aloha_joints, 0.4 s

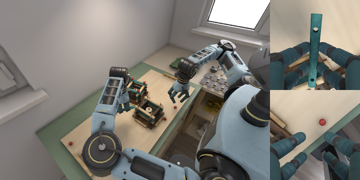R joints 106 58 -94 138 -77 90 32, 319 -161 124, 1 0 -100, -68 -73 -1, 26, tips 19 -21 131, 19 21 131, -19 21 131, -19 -21 131. L joints 100 29 -91 87 -82 94 30, 505 98 136, 0 0 -100, 88 -48 0, 8, tips 19 11 131, 19 -13 131, -19 -15 131, -19 9 131. Torso joints 552. Base. Camera 174 390 681, 47 -56 -69, -77 -64 -1
[1.739, 0.499, -1.588, 1.519, -1.431, 1.641, 0.522, 0.07, 0.019, 0.011, 0.131, 0.019, -0.013, 0.131, -0.019, -0.015, 0.131, -0.019, 0.009, 0.131, 1.855, 1.021, -1.633, 2.408, -1.348, 1.576, 0.565, 0.23, 0.019, -0.021, 0.131, 0.019, 0.021, 0.131, -0.019, 0.021, 0.131, -0.019, -0.021, 0.131, 0.552, 0.000, 0.000, 0.000]

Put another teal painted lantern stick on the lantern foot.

[1.795, 0.216, -1.561, 1.377, -1.366, 1.662, 1.159, 0.00, 0.019, -0.001, 0.125, 0.019, 0.007, 0.121, -0.019, 0.005, 0.122, -0.019, -0.009, 0.122, 1.751, 1.079, -1.734, 2.489, -1.526, 1.504, 0.687, 0.23, 0.019, -0.021, 0.131, 0.019, 0.021, 0.131, -0.019, 0.022, 0.131, -0.019, -0.021, 0.131, 0.552, 0.000, 0.000, 0.000]
